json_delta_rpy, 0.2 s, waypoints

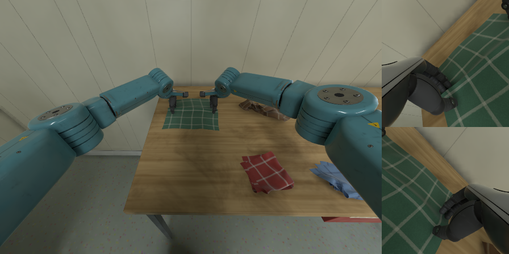R 755 -111 815, 1 0 -100, 100 0 1, 27, tips 15 26 125, 21 69 126, 4 67 125. L 752 87 815, 0 -1 -100, -100 0 0, 24, tips 15 -27 124, 21 -66 125, 4 -66 125. Base. Head 0 45. Camera 209 0 1228, 71 0 -71, 0 -100 0

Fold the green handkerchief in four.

{"right": {"position": {"x": -1.9, "y": 0.0, "z": -2.0}, "rotation": {"roll": 0.0, "pitch": 0.1, "yaw": 0.0}, "grip": 0.20, "thumb": {"thumb_x": 0.5, "thumb_y": 5.9, "thumb_z": -1.0}, "index": {"index_x": 0.0, "index_y": -5.6, "index_z": -1.0}, "middle": {"middle_x": 0.0, "middle_y": -1.0, "middle_z": -0.2}}, "left": {"position": {"x": -2.1, "y": 0.0, "z": -2.5}, "rotation": {"roll": 0.0, "pitch": 0.3, "yaw": 0.0}, "grip": 0.20, "thumb": {"thumb_x": 0.0, "thumb_y": -4.6, "thumb_z": 0.0}, "index": {"index_x": 0.0, "index_y": 2.0, "index_z": 0.0}, "middle": {"middle_x": 0.0, "middle_y": 0.4, "middle_z": 0.6}}, "base": {"forward": 0.1, "left": 0.0, "turn_left": 0.0}}
